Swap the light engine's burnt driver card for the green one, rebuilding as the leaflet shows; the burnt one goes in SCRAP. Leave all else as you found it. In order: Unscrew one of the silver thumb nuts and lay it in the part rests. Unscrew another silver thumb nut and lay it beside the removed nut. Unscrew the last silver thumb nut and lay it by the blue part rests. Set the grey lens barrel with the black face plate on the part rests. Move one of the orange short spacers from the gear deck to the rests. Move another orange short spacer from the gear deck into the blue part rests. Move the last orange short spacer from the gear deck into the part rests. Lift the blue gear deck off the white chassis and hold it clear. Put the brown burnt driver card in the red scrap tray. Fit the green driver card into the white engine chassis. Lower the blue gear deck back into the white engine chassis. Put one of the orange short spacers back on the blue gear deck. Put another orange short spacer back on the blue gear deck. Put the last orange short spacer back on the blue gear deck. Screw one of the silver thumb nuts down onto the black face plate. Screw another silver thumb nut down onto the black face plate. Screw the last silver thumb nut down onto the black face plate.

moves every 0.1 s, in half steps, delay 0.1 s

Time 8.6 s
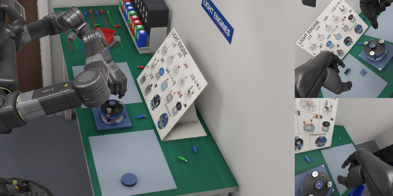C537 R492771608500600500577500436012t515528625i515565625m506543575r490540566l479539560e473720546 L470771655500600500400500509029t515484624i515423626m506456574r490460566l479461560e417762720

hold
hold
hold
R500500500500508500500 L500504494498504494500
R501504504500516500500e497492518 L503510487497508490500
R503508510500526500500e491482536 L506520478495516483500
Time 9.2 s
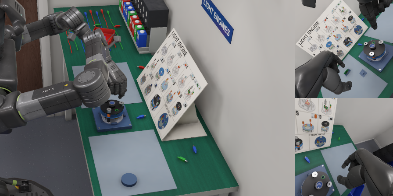C537 R492771608500600500574500433012t515528625i515565625m506543575r490540566l479539560e474720546 L470771654502600499401502510029t515484624i515423626m506456574r490460566l479461560e417762720

R501510512500534500500e487476543 L509526473492520477500
R502514514500540500500e484474546 L508532469491524474500
R503512512500540500500e480470547 L508530471491524474500
R503512512500540500500e478472550 L510530468491524474500
R503512512500540500500e478478550 L510530468491524474500
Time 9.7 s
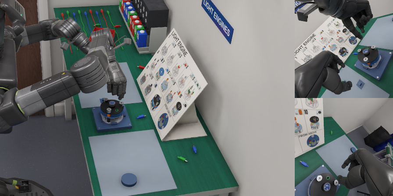C537 R493775611500600500551500414012t515528625i515565625m506543575r490540566l479539560e470714556 L473778647520597490406522527029t515484624i515423626m506456574r490460566l479461560e410771722

R504514513500540500500e478482554 L509530466490524472500
R506512513500542500500e478486554 L510532468490524472500
R503512512502540499500e488500545 L510530470491522474500
R503512512502540499500e503524534 L510530470491522475500
R503514512500540500500e519550522 L508524475492518479500
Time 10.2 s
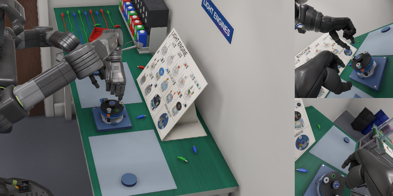C537 R494778615500600500518500402012t515528625i515565625m506543575r490540566l479539560e465710568 L477786640539589477421545542029t515484624i515423626m506456574r490460566l479461560e401782723

R505514511500540500500e522558521 L505516482494512485500
R503516512500540500500e513546523
R503514512500540500500e499526534 L499500496
R501512512500540500500e489512536
R503514512500540500500e477498546
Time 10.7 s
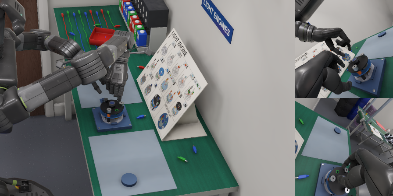C537 R495782619500600500483500401012t515528625i515565625m506543575r490540566l479539560e468721574 L478789637544585471429553546029t515484624i515423626m506456574r490460566l479461560e397786723

R503512512500540500500e466488557
R503512512500538500500e462492558
R503508510502530499500e474500547 L499498496
R502504508502520499500e480504534
R500502500502510499500
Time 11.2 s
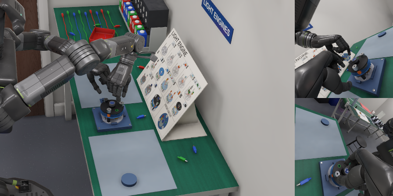C537 R496786622500600500454500411012t515528625i515565625m506543575r490540566l479539560e461719586 L478789637544585471429553546029t515484624i515423626m506456574r490460566l479461560e396786723

hold
R499498496500502500500
hold
hold
hold
